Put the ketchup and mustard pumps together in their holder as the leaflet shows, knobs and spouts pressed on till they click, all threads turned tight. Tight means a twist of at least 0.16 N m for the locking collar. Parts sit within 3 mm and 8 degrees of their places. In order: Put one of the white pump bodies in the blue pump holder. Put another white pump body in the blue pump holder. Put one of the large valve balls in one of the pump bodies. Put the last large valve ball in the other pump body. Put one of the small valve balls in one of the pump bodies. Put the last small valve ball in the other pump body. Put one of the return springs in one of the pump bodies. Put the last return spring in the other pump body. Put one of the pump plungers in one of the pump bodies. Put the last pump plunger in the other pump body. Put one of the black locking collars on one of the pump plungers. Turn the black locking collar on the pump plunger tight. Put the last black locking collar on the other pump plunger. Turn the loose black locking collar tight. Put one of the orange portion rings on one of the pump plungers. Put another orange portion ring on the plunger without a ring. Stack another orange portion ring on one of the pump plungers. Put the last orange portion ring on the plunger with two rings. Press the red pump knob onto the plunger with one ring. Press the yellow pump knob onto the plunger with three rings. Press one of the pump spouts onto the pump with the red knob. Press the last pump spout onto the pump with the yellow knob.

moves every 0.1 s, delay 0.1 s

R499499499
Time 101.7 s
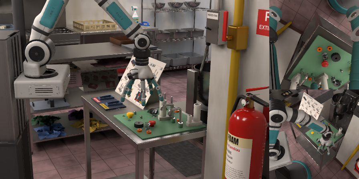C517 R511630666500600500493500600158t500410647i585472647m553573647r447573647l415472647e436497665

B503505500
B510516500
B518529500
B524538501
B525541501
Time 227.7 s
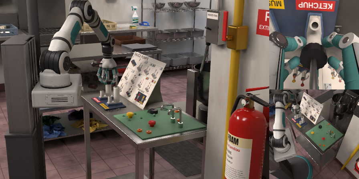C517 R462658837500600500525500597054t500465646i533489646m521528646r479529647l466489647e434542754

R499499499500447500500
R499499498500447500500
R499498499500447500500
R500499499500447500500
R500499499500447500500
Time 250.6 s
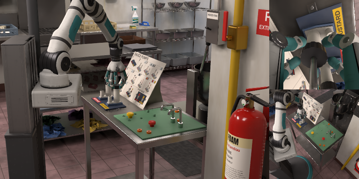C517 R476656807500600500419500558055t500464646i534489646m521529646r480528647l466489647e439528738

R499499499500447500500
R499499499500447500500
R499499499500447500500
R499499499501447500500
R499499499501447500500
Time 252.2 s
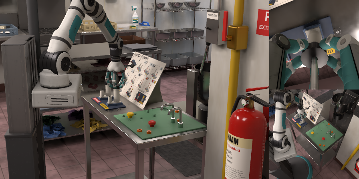C517 R476656807500600500417500445042t500470646i528490646m518524646r484523646l473492646e439528738

R499498499501553500500r508488494
R499498499500553500500
R499498499500553500500
R499499499500553500500
R499499499500553500500
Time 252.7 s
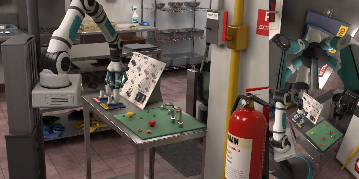C517 R476656807500600500407500538042t500471646i528491646m518524646r483523646l473491646e439528738

R499499499500553500500
R499498499500553500500
R499498499500553500500
R499499499500553500500
R499499499500553500500
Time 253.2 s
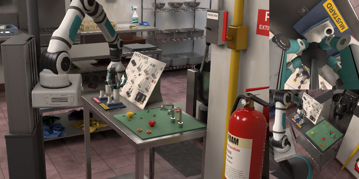C517 R476656807500600500480500598042t500471646i528491646m518524646r483523646l473491646e438528738

R499499499501553500500
R499499499501553500500
R500499499500554501500
R500499499500554501500
R499498499500553500500
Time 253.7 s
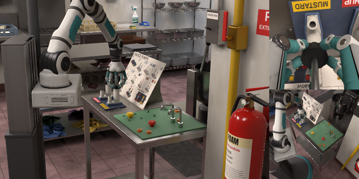C517 R476657808500600500570500571042t500471646i528491646m518524646r483523646l473491646e439528738

R499498499500553500500
R499499499501553500500
R499499499501553500500
R499498499500553500500
R499498499500553500500
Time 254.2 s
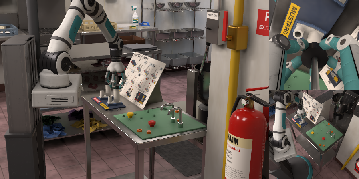C517 R476657807500600500598500481042t500471646i528491646m518524646r483523646l473491646e439528738

R499499499500553500500
R499499499500553500500
R499498499500553500500
R499498499501553500500
R499499499501553500500
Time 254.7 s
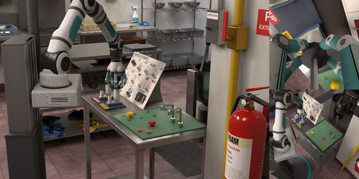C517 R476657808500600500540500408042t500471646i528491646m518524646r483523646l473491646e439528738

R500499499500552500500t500509497i489504496m491490495r508490495l511502496
R500498499500537500500t500504499i495502498m496496498r503496498l505501498
R499498499500519500500t500499500i501500500m501500500r499500500l499500500
hold
Ri501500500m500501500r500501500
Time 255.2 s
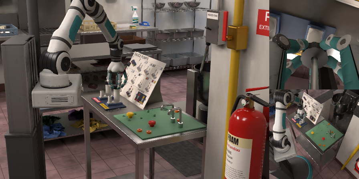C517 R476657807500600500476500403045t500469646i529491646m518525646r482524647l472491646e439528738

Rt500499500m500501500r500501500l500499500
Rt500498500i502499500m501502500r499502500l498499500
Rt500497500i503499500m502503500r498502500l497499500
R499499499500489499500
R499499499500468499500r498502500l497499500
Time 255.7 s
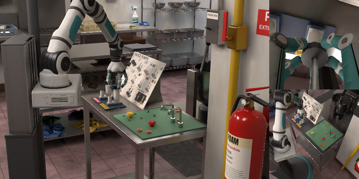C517 R476657808500600500482500402051t500466646i532490646m520528647r481526647l469490646e439528738

R499499499500453500500t500499500
R500499499500447500500t500499500r499502500l498499500
R500499498500447500500i501500500
R499499498500447500500
R499499499500447500500
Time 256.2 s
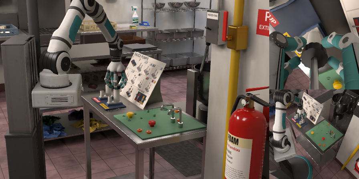C517 R476657807500600500568500427054t500465646i533489646m521528647r479528647l467489646e439528738

R499499499500447500500
R500499499500447500500
R500499499500447500500
R499499499500447500500
R499499499500447500500
